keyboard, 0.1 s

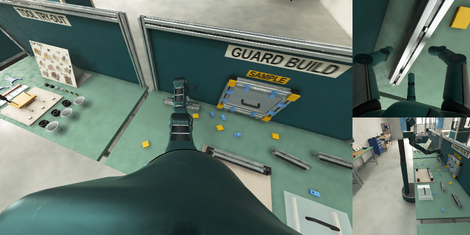R 43 694 582, -1 100 -1, -30 -1 -95, 86, tips 0 -51 153, 44 25 153, -44 26 152. Base. Camera 760, 0 85 53, 100 0 0

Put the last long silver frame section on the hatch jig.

> a1 f9 s1 q1
